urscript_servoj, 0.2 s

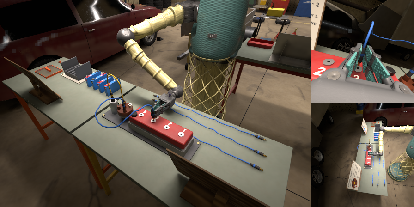R joints 82 36 57 109 -19 93 122, 820 -171 171, 97 -22 0, -22 -97 1, 13. Torso joints 825. Camera 1478 141 815, -71 -33 -63, -40 92 -4
servoj([1.4311, 0.6343, 0.9923, 1.9043, -0.3369, 1.6311, 2.1359])
rq_move(224)
set_torso([0.825])

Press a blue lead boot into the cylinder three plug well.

servoj([1.4305, 0.6349, 0.9919, 1.9036, -0.3375, 1.6308, 2.1367])
rq_move(255)
